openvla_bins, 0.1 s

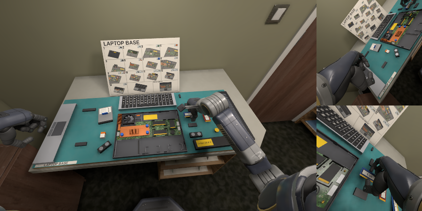R 163 47 688, 0 65 76, -9 -76 65, 14, tips 17 26 107, 17 67 108, 7 44 64, -10 41 57, -22 41 52. L -383 97 427, 0 65 76, -34 71 -61, 7, tips 18 -31 106, 18 -63 108, 6 -44 74, -10 -40 66, -21 -39 60. Base. Camera 1429, 0 -65 -76

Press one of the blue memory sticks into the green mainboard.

117 125 120 128 128 128 0 128 128 128 128 128 128 128 128 128 128 129 127 128 128 128 128 128 128 128 128 128 20 128 128 128 128 128 128 128 128 128 128 128 128 128 128 128 128 128 128
